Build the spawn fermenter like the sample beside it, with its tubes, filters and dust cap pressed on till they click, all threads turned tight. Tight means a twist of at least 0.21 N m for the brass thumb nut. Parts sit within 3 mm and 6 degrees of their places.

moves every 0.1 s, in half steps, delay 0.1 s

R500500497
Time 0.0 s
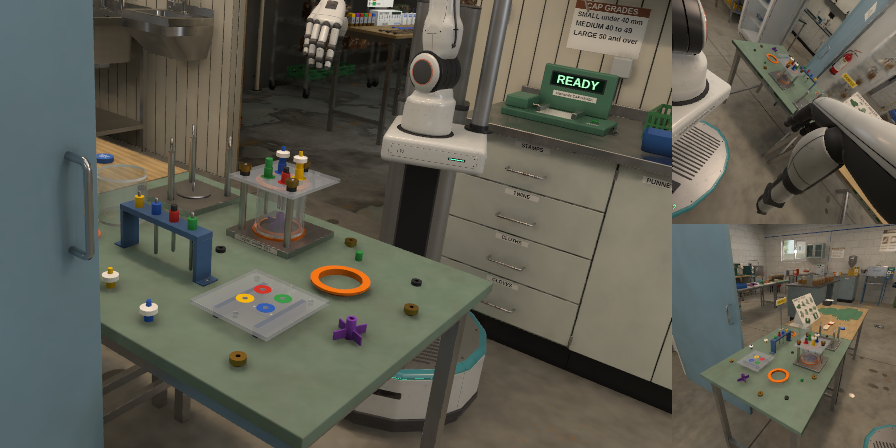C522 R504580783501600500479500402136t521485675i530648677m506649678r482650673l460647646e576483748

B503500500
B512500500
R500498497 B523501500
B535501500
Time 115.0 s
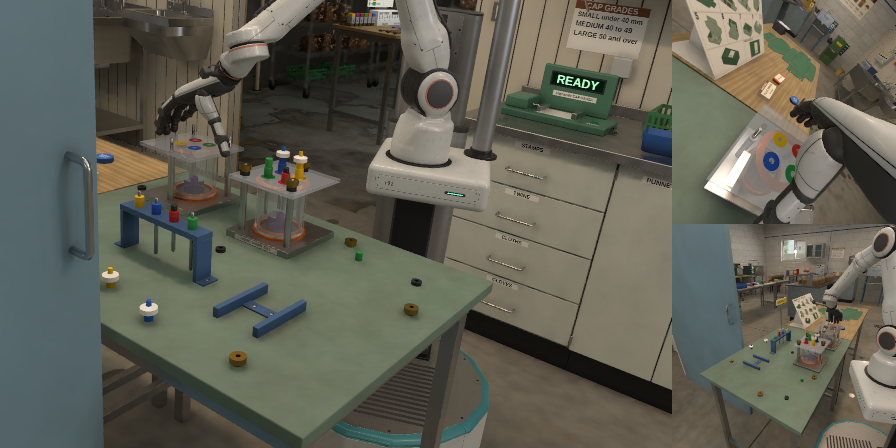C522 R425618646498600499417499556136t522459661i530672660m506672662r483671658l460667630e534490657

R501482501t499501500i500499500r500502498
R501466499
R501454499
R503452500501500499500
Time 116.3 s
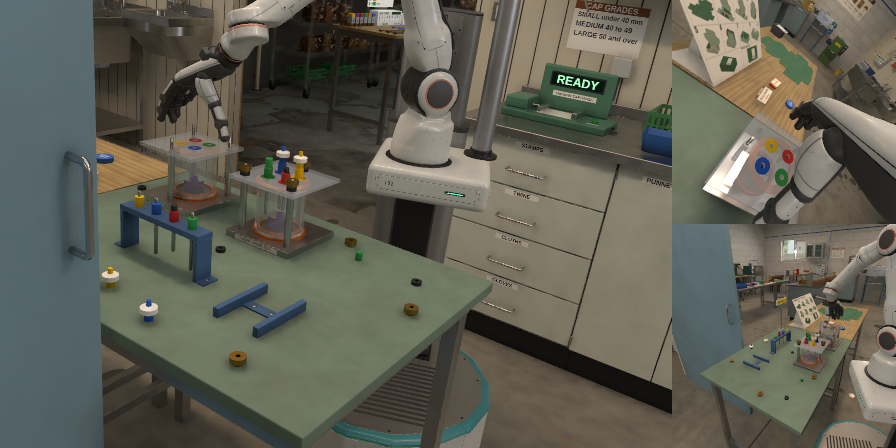C522 R425609647499600500417499556136t522469668i525662670m504610660r481629663l461646646e539488658

Rt501515507m504453452r504428433l509408445
Rr502476455l505455436
Rt500503501m500497490r501496484l502491466
Rm500498493r501500497l501501490
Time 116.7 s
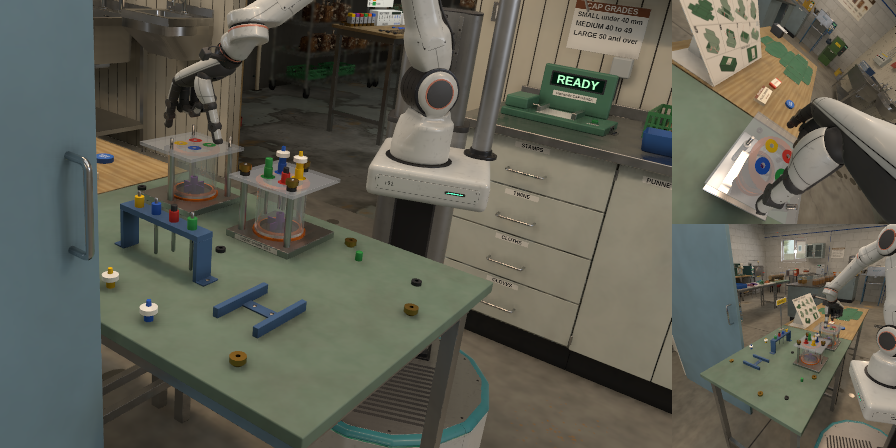C522 R425609647499600500418499557101t523484675i522648676m508563612r485557600l469555591e539488658

Rr501500497l501501496
Rr500500497
Rr500500497
Rr500500497
hold
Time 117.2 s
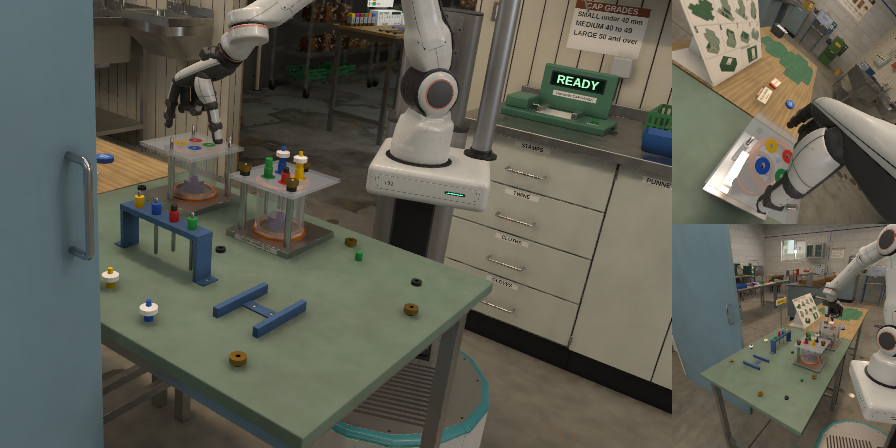C522 R425609647499600500417499556099t521485675i522648676m508562606r486557595l470555585e539488658

hold
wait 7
R503476500t500507502i499493502
R503456500t500513502i499485502
R501446499t500517501i500482501
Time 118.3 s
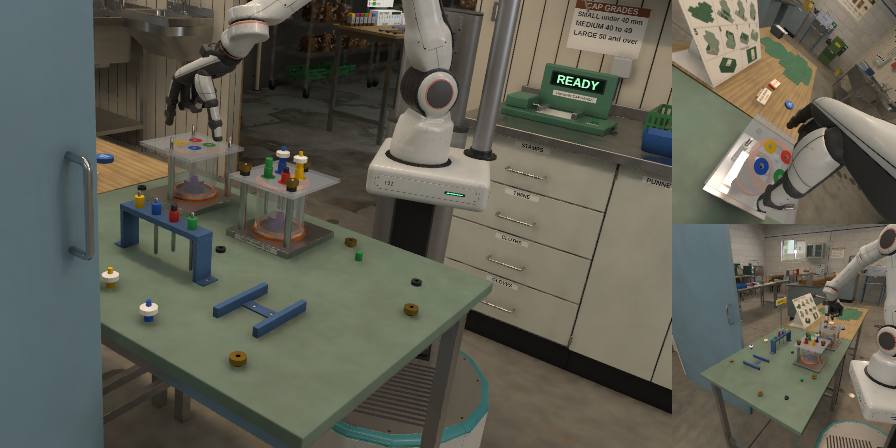C522 R425604647499600500417499556089t521491677i521640678m508562606r486557594l470555585e541487659

R501450499i500487500
R500448500t500510500i500489500
R504450499t500511500i500487500
R514458492t500513500i500487500
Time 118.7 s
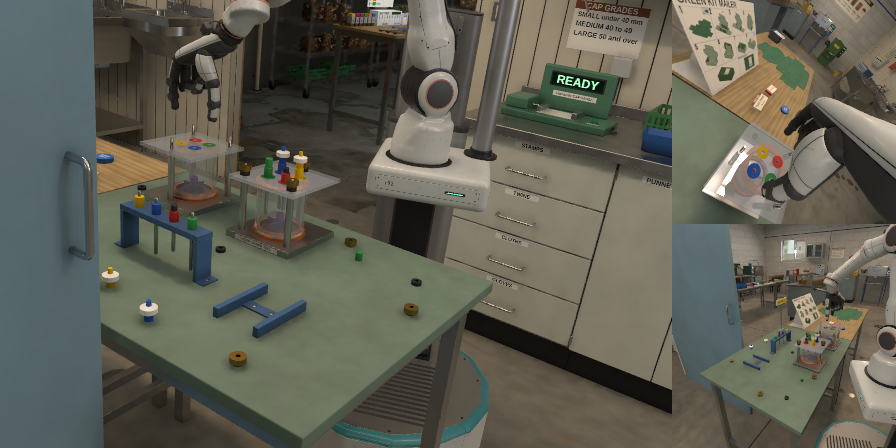C522 R425593646499600500417499556063t521507677i521622678m508562606r486557594l470555585e546486661

R528468483t500511500i500487493
R538476476t500509498i500488485
R544484474t500509492i502488480
R551494470t500510485i502490487
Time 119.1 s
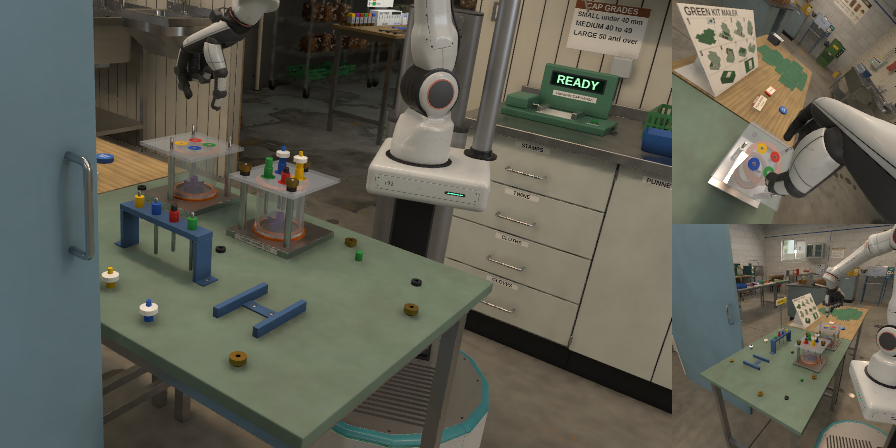C522 R431588643498600500418499557042t522520676i521605666m508562606r486557594l470555585e551484661

R554504464t500507487i502490494
R558508463t500504491i500497499
R558508463t502507491i501496499
R558508463500502497500t502511494
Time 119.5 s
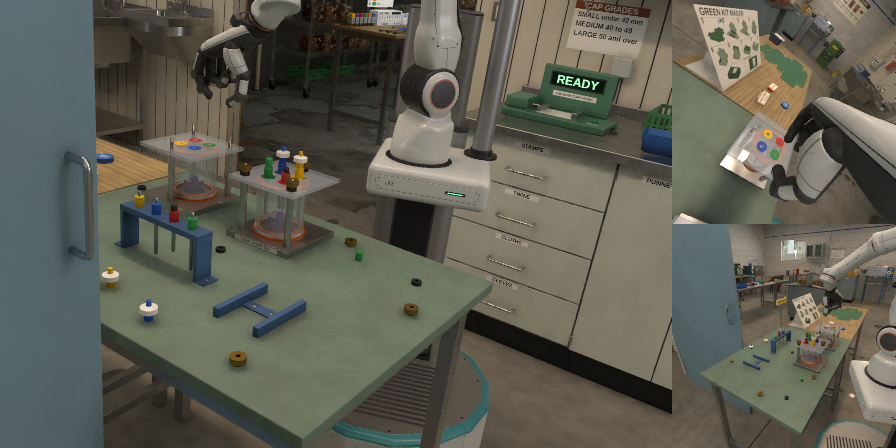C522 R444589634498600500418498557026t522531659i524596657m508561605r486557594l470555585e560483664

R555508463t500502502i501495499m500500499r500500498l500500499
R555508463t500496500i500499500m500501500r500500499
R557510464t500499498
R557508464r500500501l500500501
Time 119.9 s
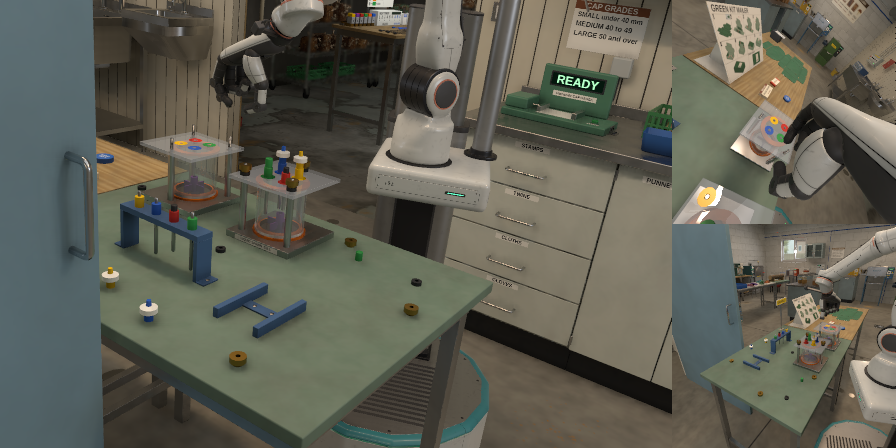C522 R456590626498600501418498557023t523533656i525593656m508562605r486557593l470555584e564483666

R557508464t501504498
R557508464t501504499i500498499l501500500
R557510464t501509498i501493498m500500497r500500497l501500497
R555508463t500502500i500499500m501500500r500500499l501500500
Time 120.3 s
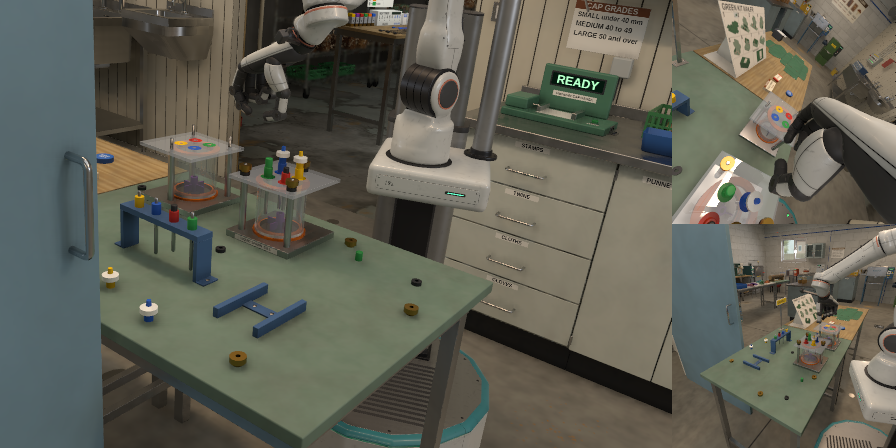C522 R469592619498600501418498557016t524540654i525591656m508562604r486557593l470555584e567483668

R555508463t500505499i500495499m500500498r500500498l500500498
R555508463500502497500t500498501i499504501m500500502r500500502l500500502
R555510466l500500501
R557510464499500496500
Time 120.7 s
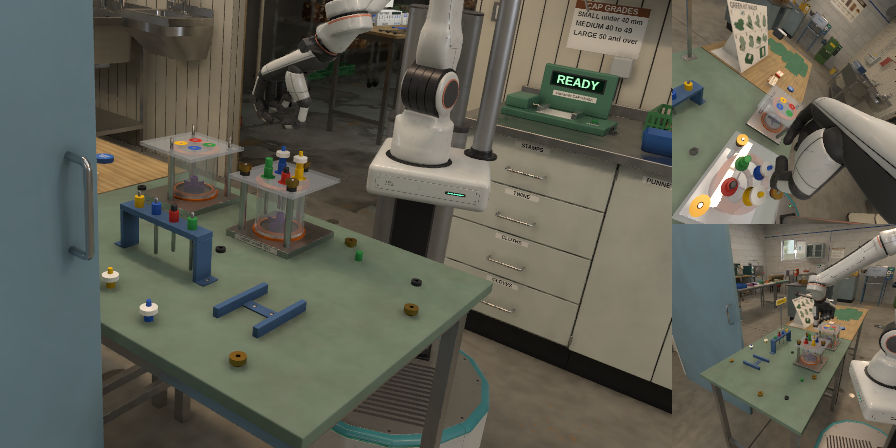C522 R481594611498600501419497558015t524541654i524592656m509562605r486557594l470555584e567483669

R557510464
R555508463
R555508463
R555508463
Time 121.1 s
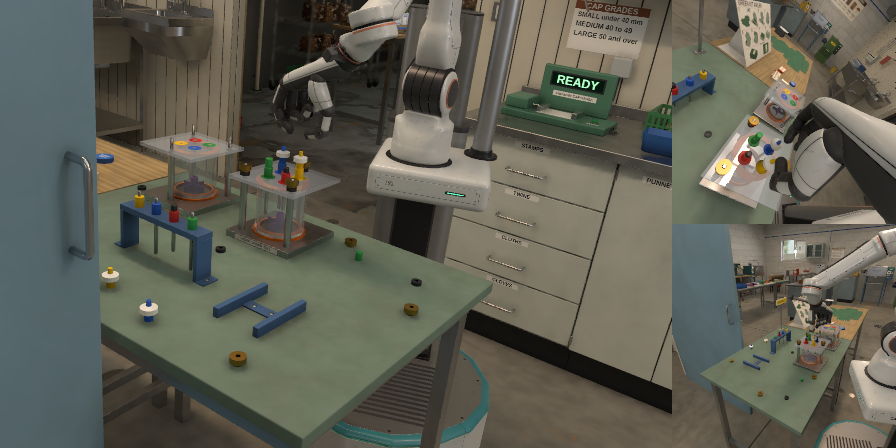C522 R493596603498600501419498558017t524540654i524594656m509562605r486557594l470555584e567483668

R555508463
R554508464500502497500
R555510463
R555510463
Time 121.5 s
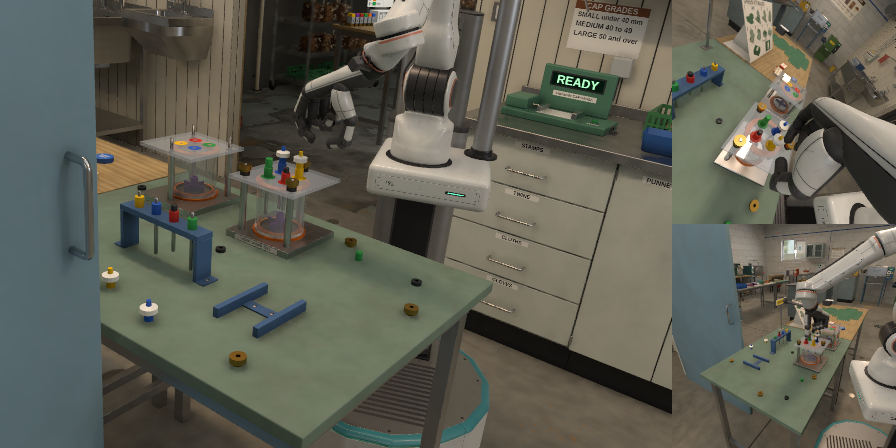C522 R505597595498600502419498559017t524540654i524594656m509562605r486557594l470555584e565483664

R555508463
R555508463
R557508464499500496500
R557508464
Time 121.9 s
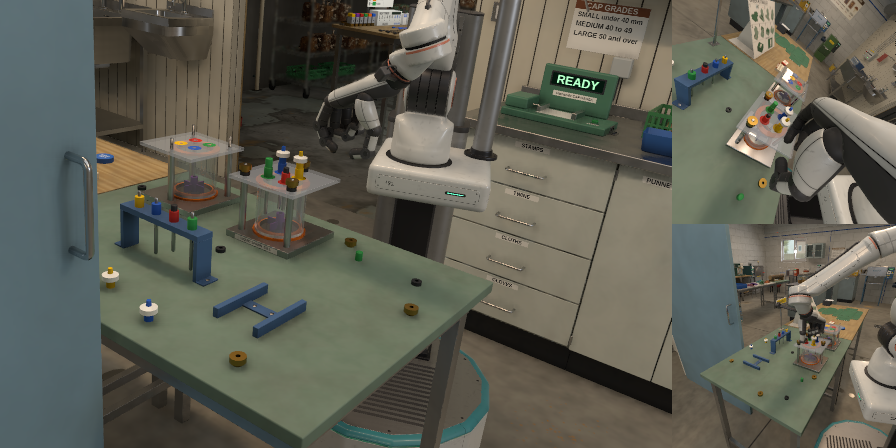C522 R516599588498600502419498559017t524540654i524594656m509562605r486557594l470555584e565483660

R555508463
R555510463
R555508463
R554508464
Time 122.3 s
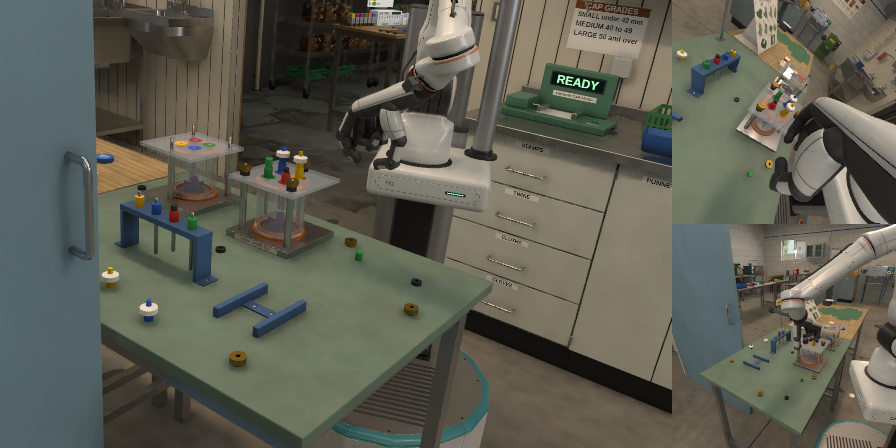C522 R530601579499600502419498559017t524540654i524594656m509562605r486557594l470555584e565484652

R555508463
R555510463
R554510464500502497500
R554514467
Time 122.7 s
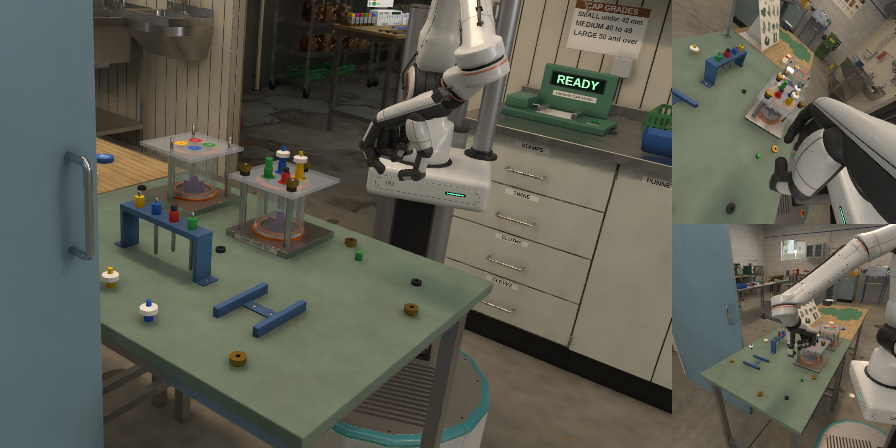C522 R542603571499600502420498560017t524540654i524594656m509562605r486557594l470555584e567486643

R552518465
R548526470
R542534472
R535544476
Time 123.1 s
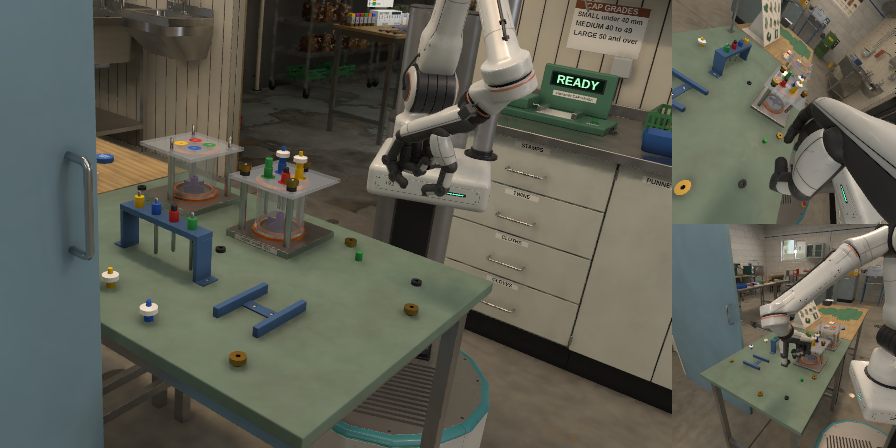C522 R553609565499600502420498560017t524540654i524594656m509562605r486557594l470555584e571490634

R529550481
R519558488
R510562493
R504564499
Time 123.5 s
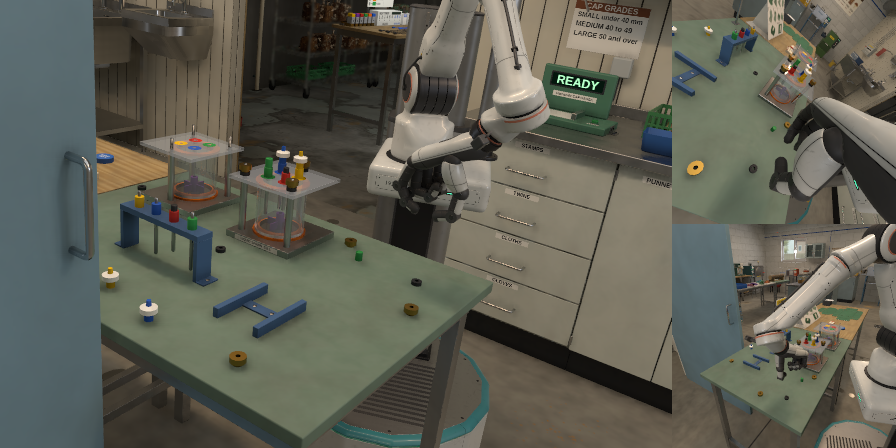C522 R558622561499600502420498560017t524540654i524594656m509562605r486557594l470555584e574494625

R501564501
R499564501
R499562501
R497558503
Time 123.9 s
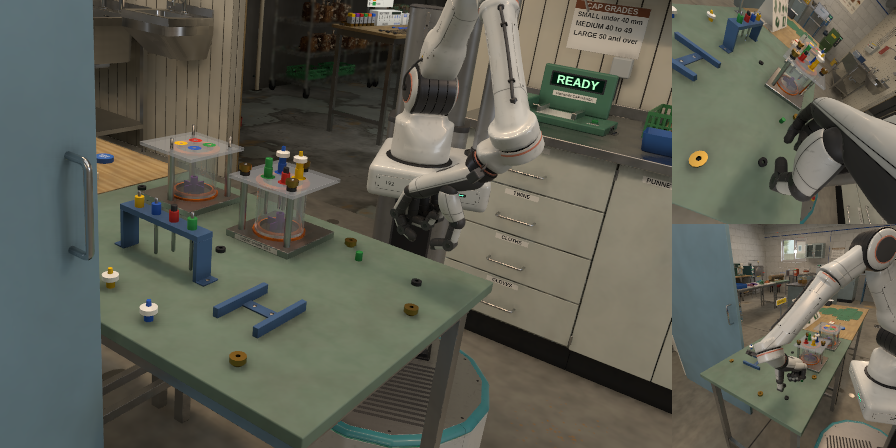C522 R558636561499600502420498560017t524540654i524594656m509562605r486557594l470555584e575499616

R497552503
R497546503499500499500
R500538503
R500522503
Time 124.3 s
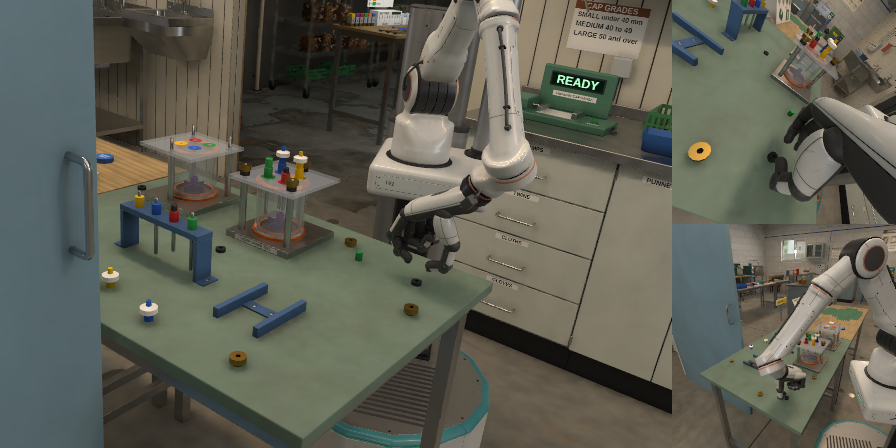C522 R558647561500600502420499560017t524540654i524594656m509562605r486557594l470555584e576504610

hold
R499498501
hold
hold
hold
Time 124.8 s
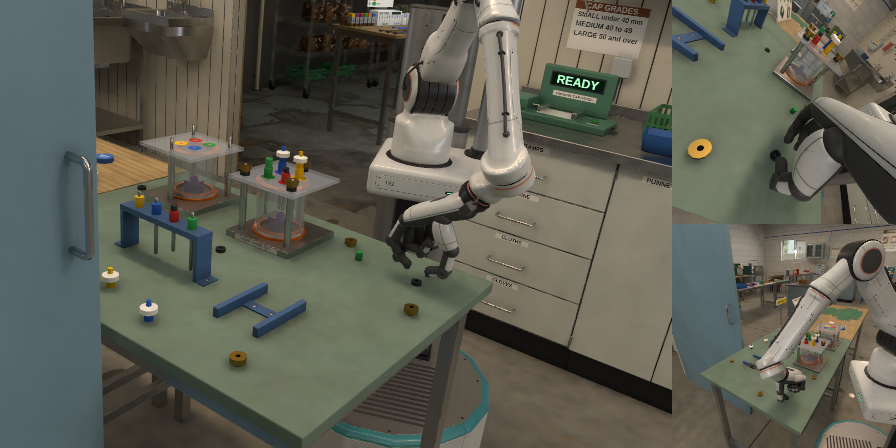C522 R558648561500600502420499560017t524540654i524594656m509562605r486557594l470555584e576504610

hold
hold
hold
R497498503
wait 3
R499500501
R497506500
R496510501
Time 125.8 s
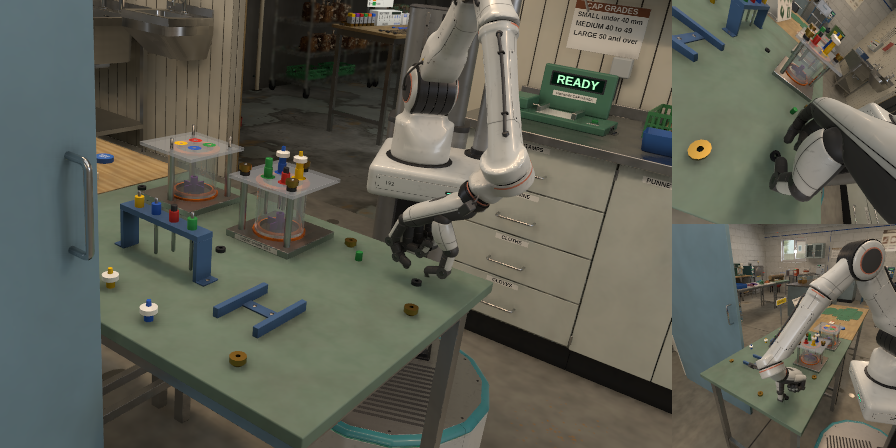C522 R558648561500600502420499560017t524540654i524594656m509562605r486557594l470555584e576505610

R496510501
R497508500
R499508501
R499510501
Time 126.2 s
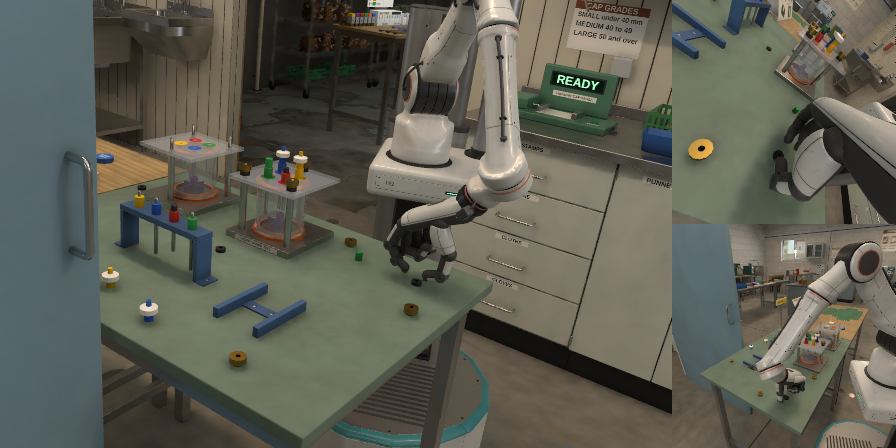C522 R557651561500600502420499560017t524540654i524594656m509562605r486557594l470555584e576506608

R499510501499500499500
R499510501
R500510503
R500506503
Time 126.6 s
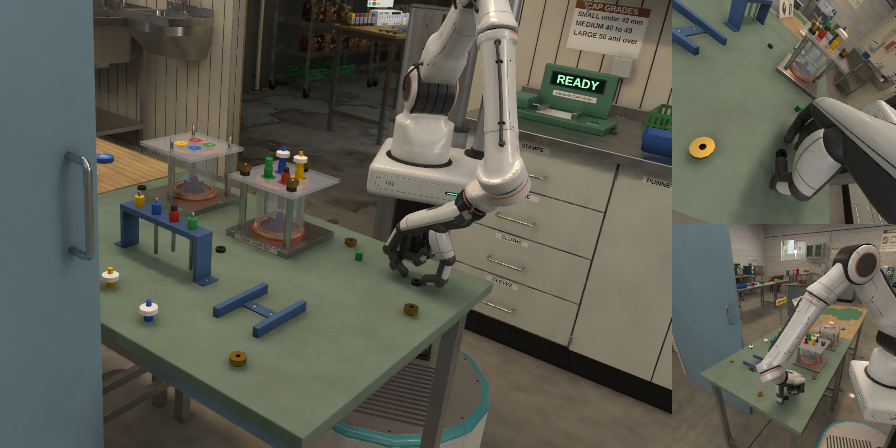C522 R557653561501600501420500560017t524540654i524594656m509562605r486557594l470555584e576507607

hold
hold
Rt500504500i500497500
Rt500506500i500495500
Ri501495500
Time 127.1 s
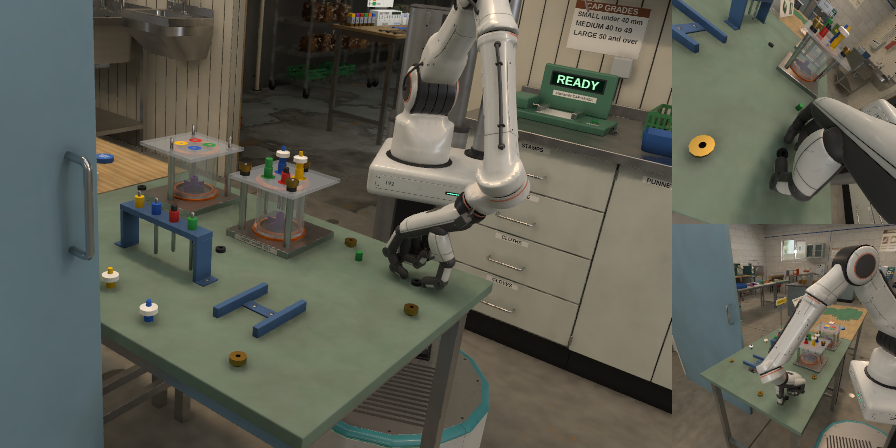C522 R557654561501600501420500560014t524542655i524592656m509562605r486557594l470555584e576507607

Ri501495500
Ri501495500
Rt500501500i500495500
Rt500502500i500495500
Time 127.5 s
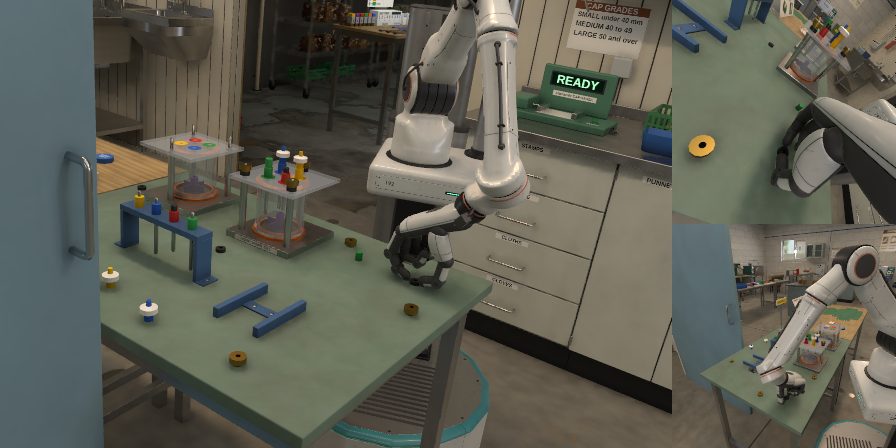C522 R557654561501600501420500560007t524546655i525586657m509562605r486557594l470555584e576507607

Rt500503500i500495500
Rt500499500i500499500
Rt500501499i500498498m500500499r500500499l500500499
Rt501503498i501497497m500500496r500500496l501501496
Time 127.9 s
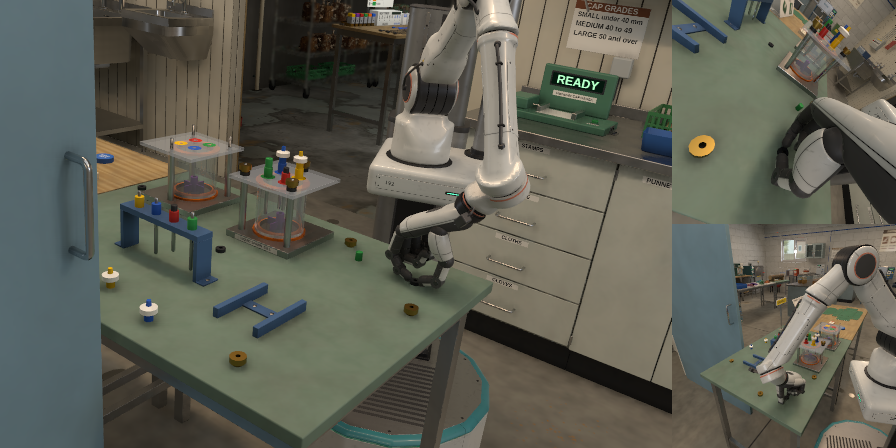C522 R557654561501600501420500560005t524546655i525584657m509562605r486557594l470555584e576507607

Ri501497498m500500495
R499500501t500504499i500496499m500500495r500500496l501501496
Rt500503500i500497500m500500495r500500496l500501497
Rm500500496r500500496l500500497
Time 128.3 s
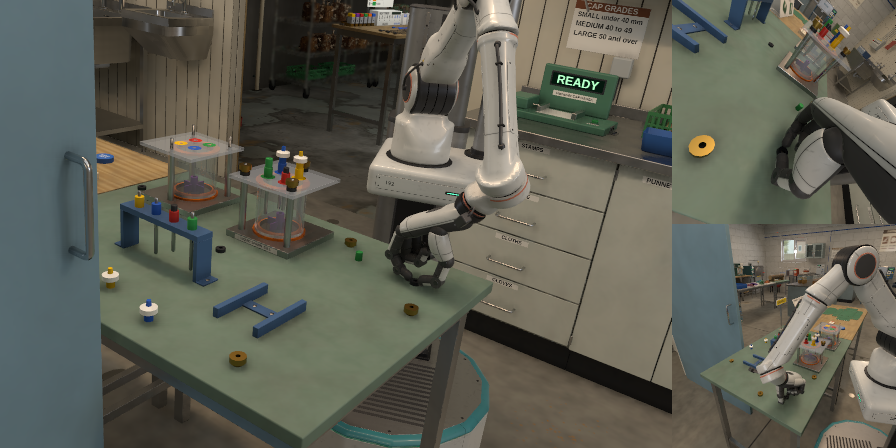C522 R557654561501600501420500560004t524547654i525583656m509562599r486557589l470557580e576507607

R500498503t500503499m500500496r500501496l500501497
R500482503i501496498m500501496l500501497
R499460501i500497498r499501497
R499438501t500502499i500498499m500501499r499502498
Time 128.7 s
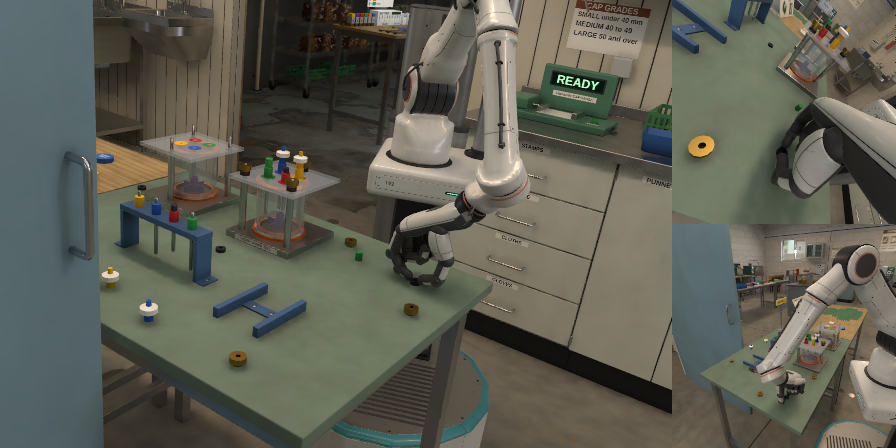C522 R557651561501600501420500560004t524547655i526583657m509563594r486558585l469558576e576505609

R499424501m500500502r499501500l501500501
R500410503r500501501
R498398504t501503499m500500501
R493394507i501497498m500500499r500501499l500500499
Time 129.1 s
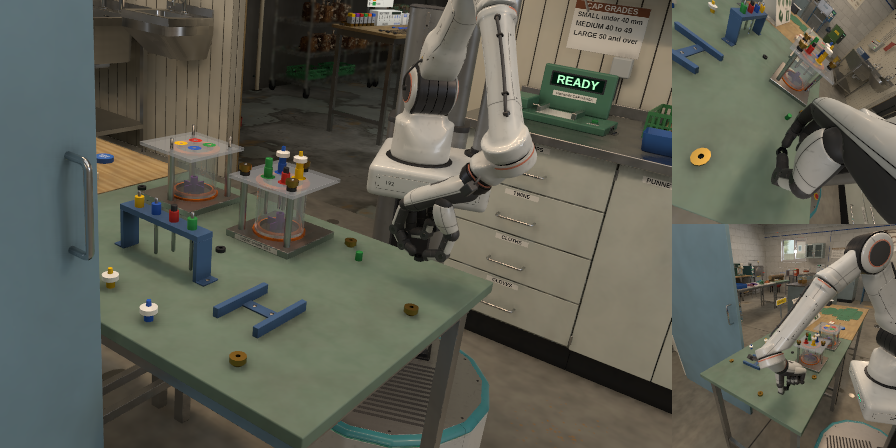C522 R557637561501600501420500560004t524547655i525583657m509563595r486559584l470558576e574499617

R485400514t501504498m500500498r500501498
R466410528i501496498m500501497r500501497l500501498
R449426544501502501500m500501497r500501497l500501498
R431448558t500505498m500501497r500501497l500501498
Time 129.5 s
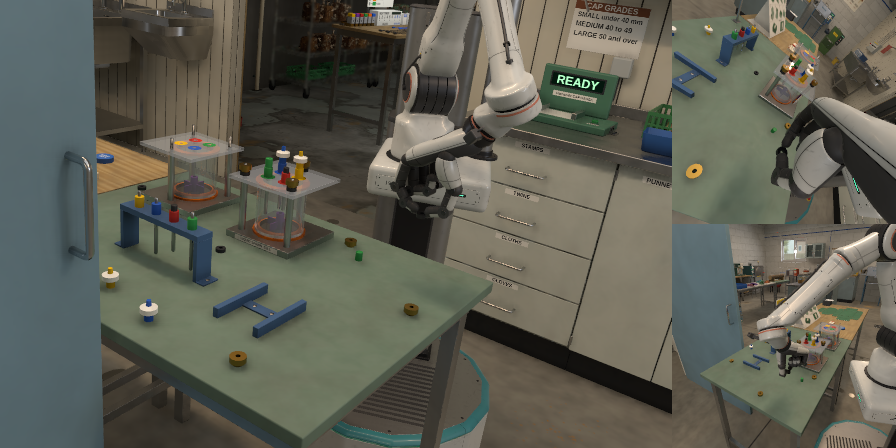C522 R552613565501600501420501560005t525547654i526583656m509563592r486560582l469559575e570489636

R424470565501502501500
R418482567501504501500
R418486567
R416486569
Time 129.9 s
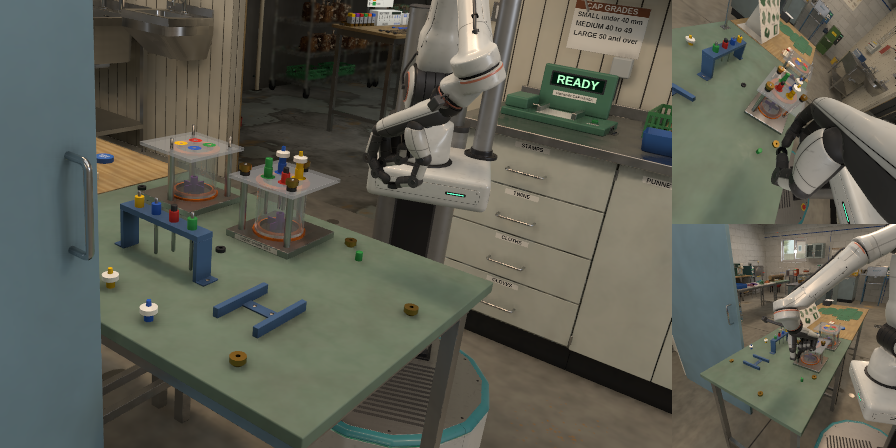C522 R536607578502600500421501561005t525547654i526583657m509564590r486561580l469559573e565485650

R419486569500502503500
R419486569
R419486569503502503500
R416486569503504503500
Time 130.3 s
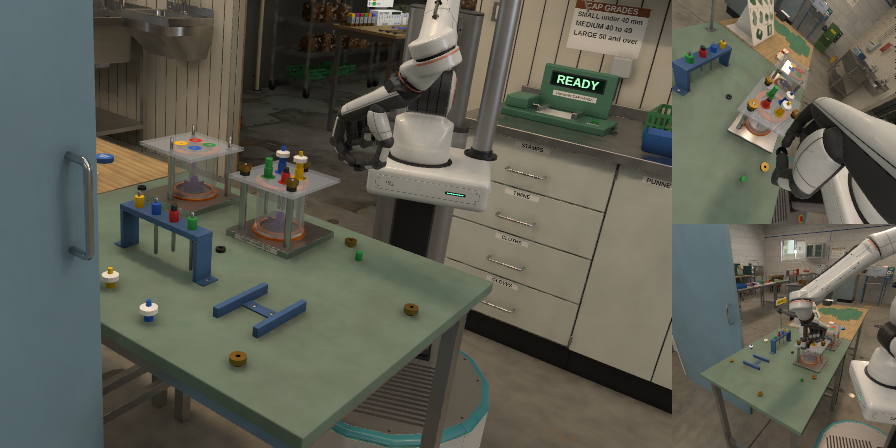C522 R519604593502600499421502562005t525547654i526583657m509564590r486561580l469559573e565483663

R415486567
R418486567
R419486569501502504500
R419486569501504504500
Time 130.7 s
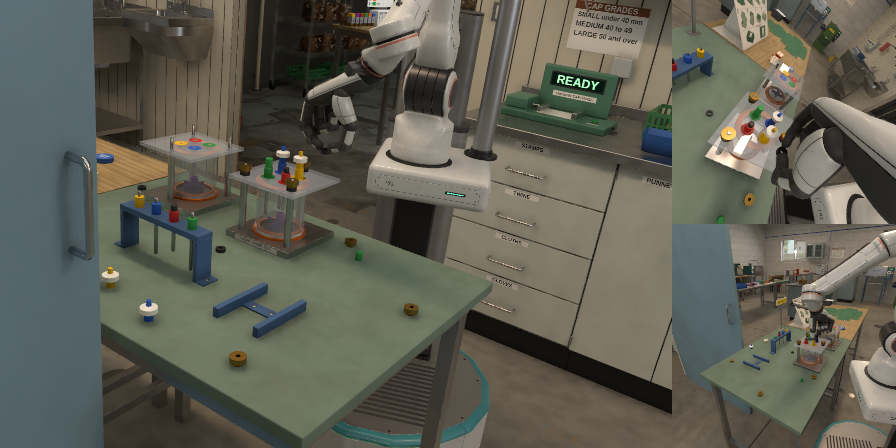C522 R501601607503600500422502563005t524547654i526583657m509564590r486561580l469559573e568483671

R416486569
R418488567
R418486567
R419486566501504504500
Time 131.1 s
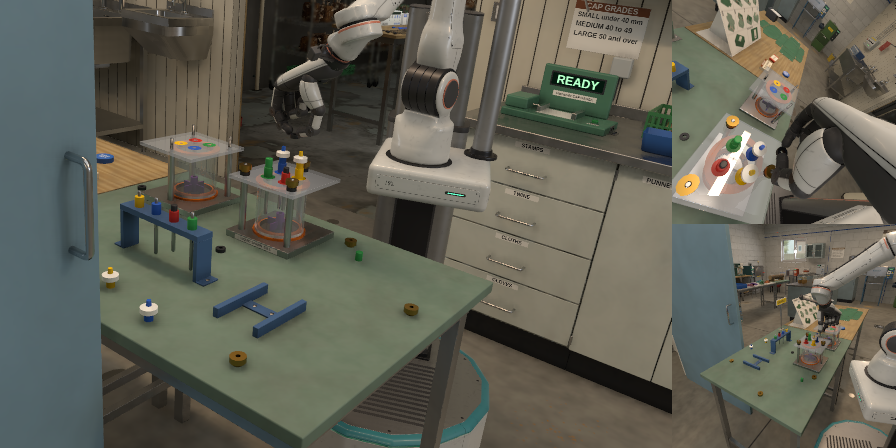C522 R483598621503600499423503564005t524547654i526583657m509564590r486561580l469559573e571483672

R419486566
R418486567
R419486569503502503500
R416490569
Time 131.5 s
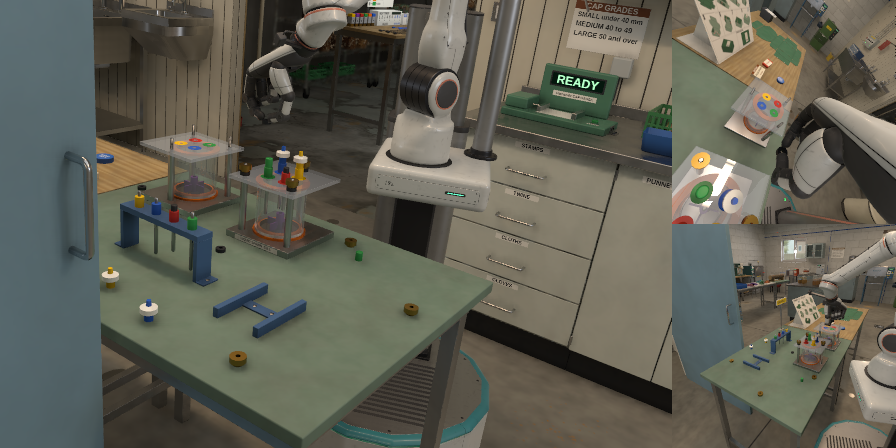C522 R466595636503600498424503565005t524547654i526583657m509564590r486561580l469559573e569483669

R419498566503504503500
R432528556
R446558544
R469572526
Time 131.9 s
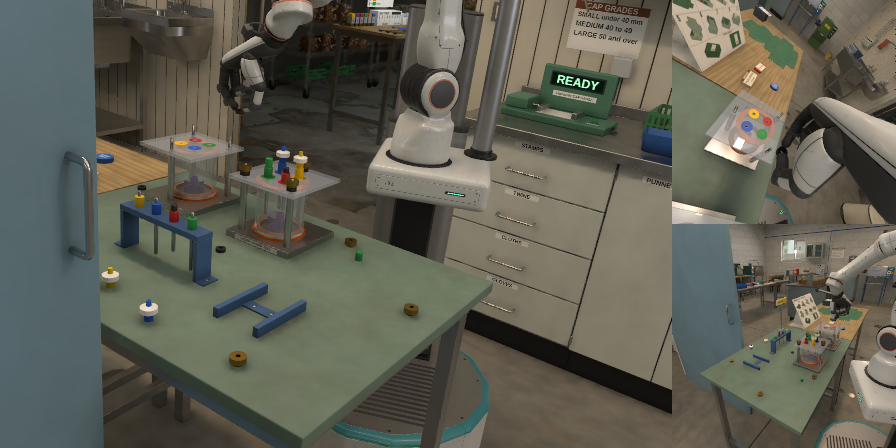C522 R451596647504600499425504566005t524547654i526583657m509564590r486561580l469559573e562483665

R490566509
R501540501
R501514499
hold
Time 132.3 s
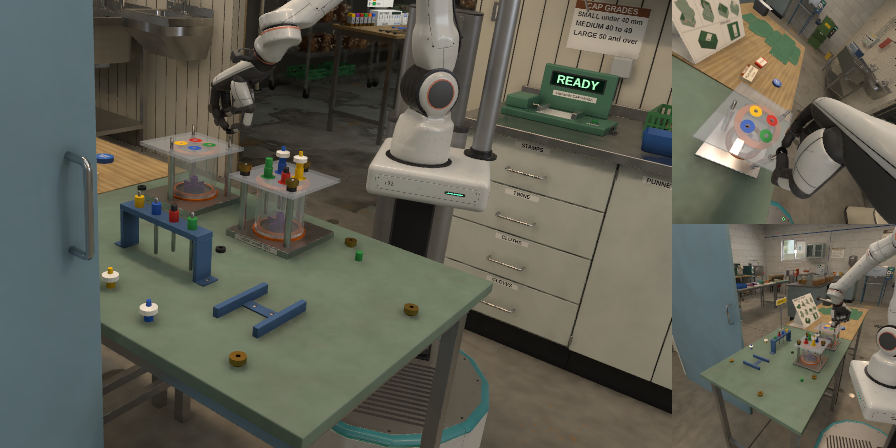C522 R447609651502600499425502566005t524547654i526583657m509564590r486561580l469559573e553484662

Rt501504499i500497499
Rt501503499i500498499m500499502r500499502l501499502
Rm500499504r500499503l501498503
Rm500499505r500499504l501498503
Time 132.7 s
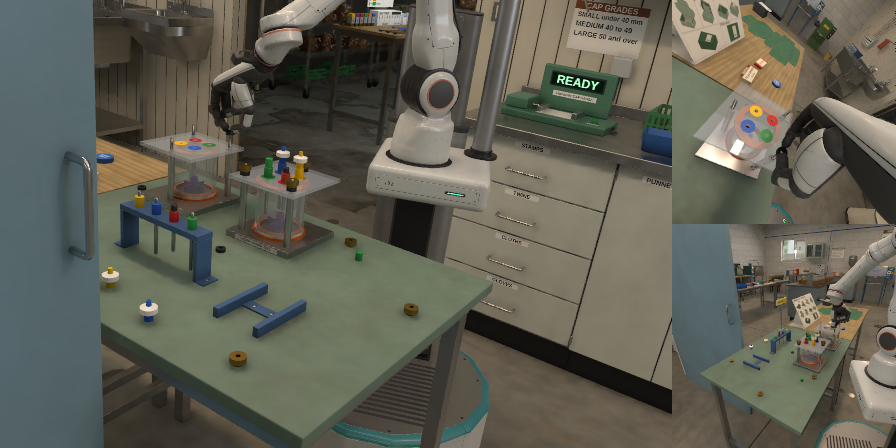C522 R447610651502600500425502567005t525547655i525583657m509564590r486560581l469559573e553484662

Rl501499503
hold
hold
Rm500500502r500499501
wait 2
R501498499
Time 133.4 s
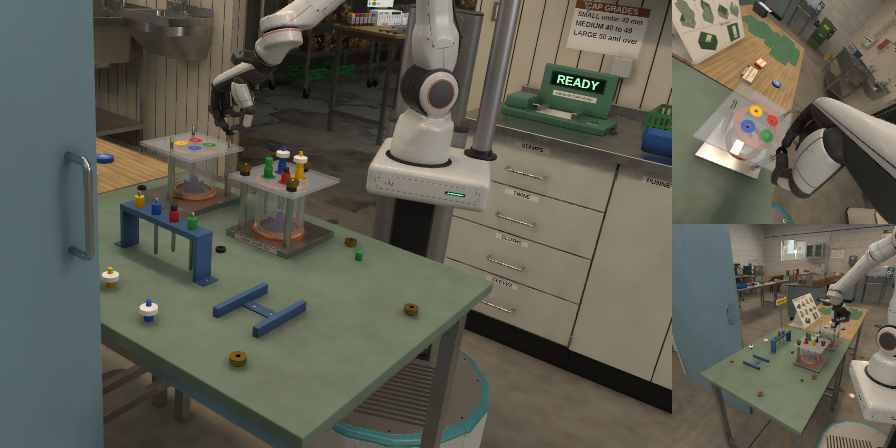C522 R447610651502600500425502567004t525548655i525583657m509562597r486558586l470557578e553484662

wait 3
R503500500501500501500
R503502500
R501504499501500501500
R501506499501500501500
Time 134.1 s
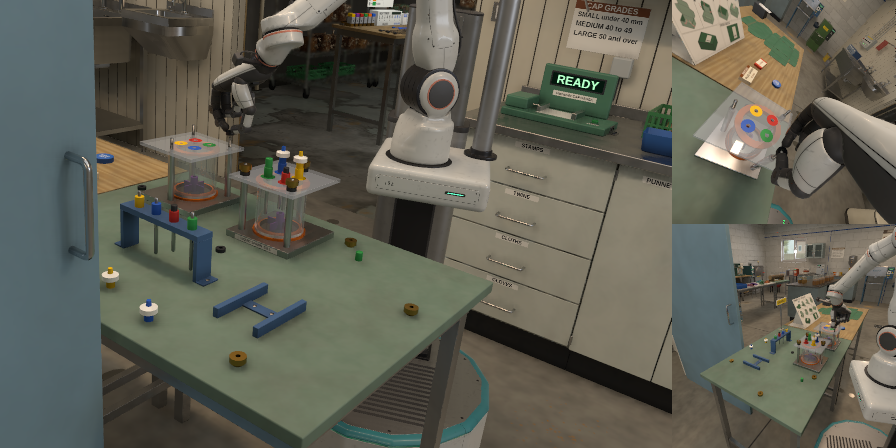C522 R447610651501600500425501567004t525548655i525583657m509562597r486558586l470557578e553484662

R501506499
R501504501
R501502501
R500502500
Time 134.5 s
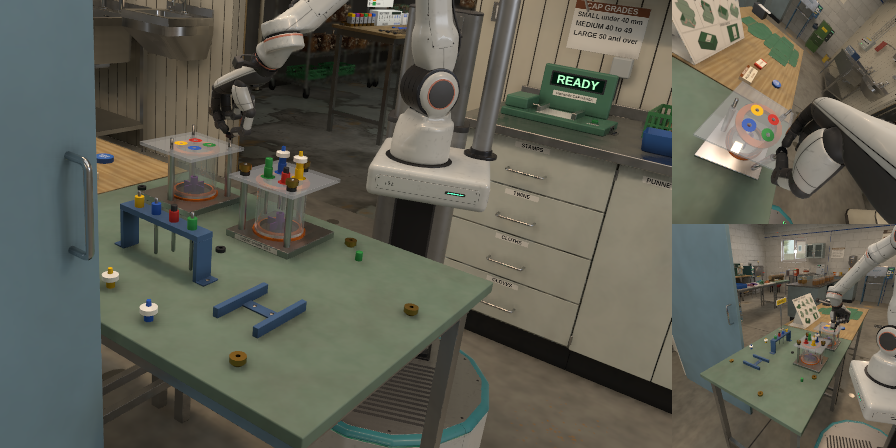C522 R447611651501600501425500567004t525548655i525583657m509562597r486558586l470557578e552484662

R501502499
R501502499
R500504500
R500506500
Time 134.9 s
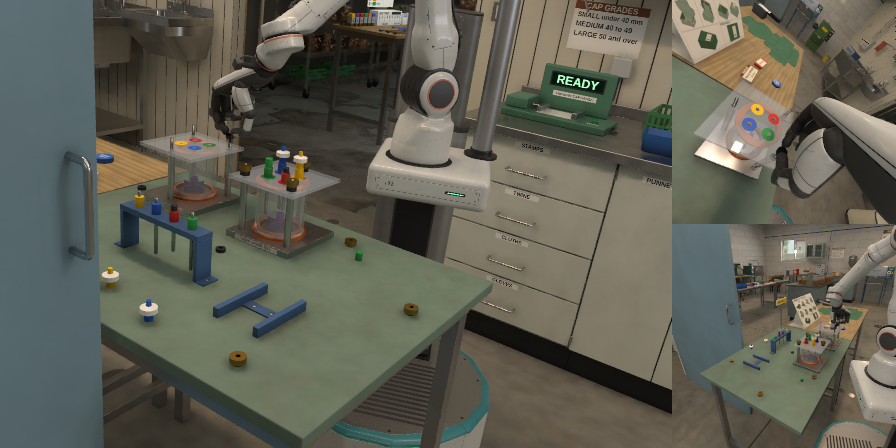C522 R447612650501600501425500567004t525548655i525583657m509562597r486558586l470557578e552484661

R500508500
R503510500
R503510500
R501510499
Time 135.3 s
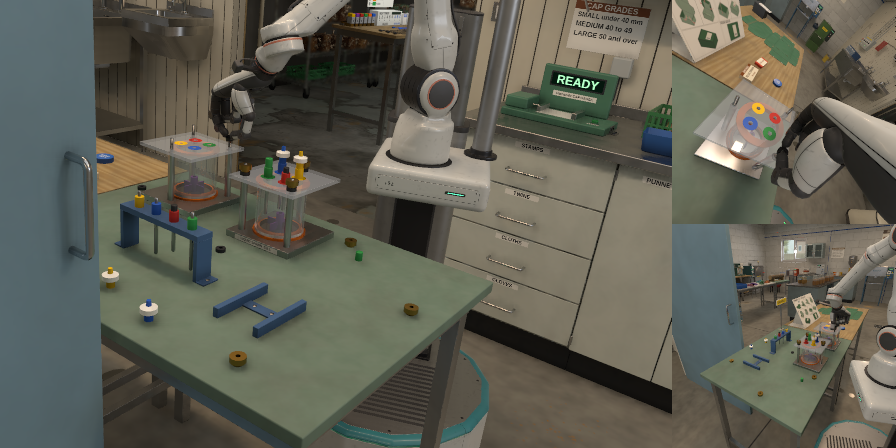C522 R447614651501600501425500567004t525548654i525583657m509563597r486558586l470557578e551485661

R500510500
R500510500
R500508500
R501508499
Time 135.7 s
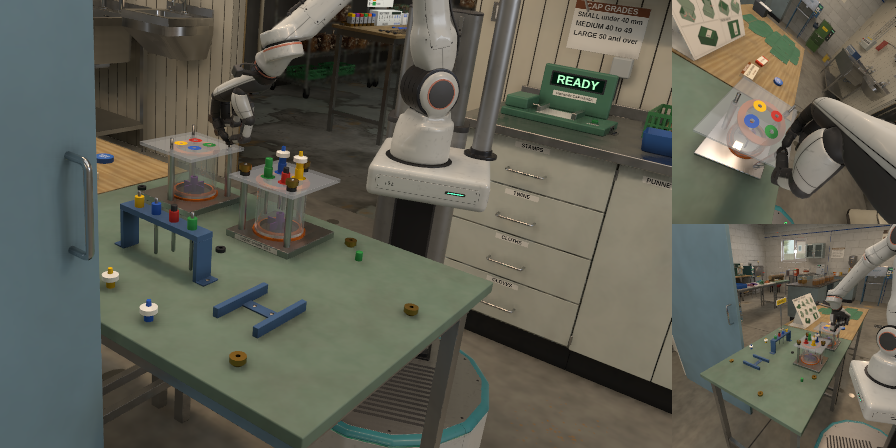C522 R447616651501600501425500567004t525548654i525583657m509563597r486558586l470557578e549485660

R501506499
R500504500
R500502500
R501502501
